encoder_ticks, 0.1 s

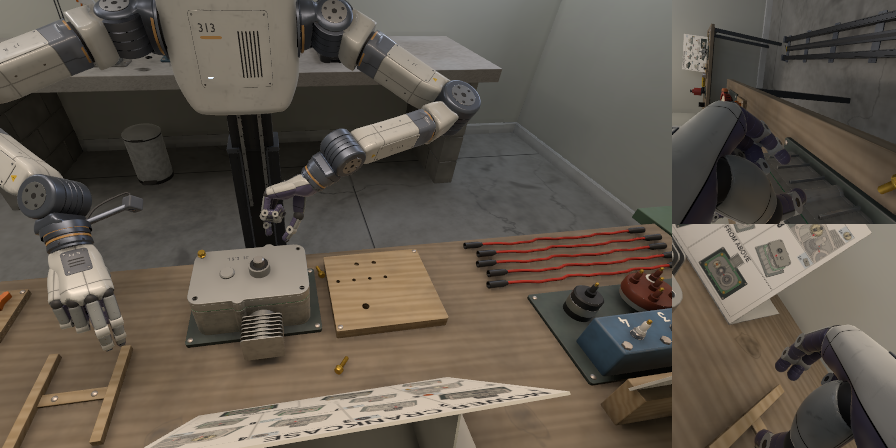R joints 69 57 -92 105 29 -34 48, 606 -210 105, 29 0 -96, 84 48 26, 57, tips 15 10 124, 24 83 125, 7 83 126, -10 40 66, -22 39 60. L joints 48 54 -73 124 82 -43 -76, 401 64 101, 47 -30 -83, 53 85 -1, 14, tips 15 -26 124, 15 -68 125, 6 -44 74, -10 -40 66, -21 -40 59. Torso joints 783. Base. Camera 991 80 604, -76 14 -63, 16 99 3
2831,2693,1001,3240,2374,1666,2595,57,15,10,124,24,83,125,7,83,126,-10,40,66,-22,39,60,2592,2665,1214,3456,2975,1560,1179,14,15,-26,124,15,-68,125,6,-44,74,-10,-40,66,-21,-40,59,783,0,0,2048

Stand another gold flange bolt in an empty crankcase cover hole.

2831,2693,1001,3239,2375,1666,2594,57,15,10,124,24,83,125,7,83,125,-10,41,65,-22,39,59,2593,2686,1210,3407,3117,1508,965,14,15,-26,124,15,-68,125,6,-44,74,-10,-40,65,-21,-40,59,783,0,0,2048
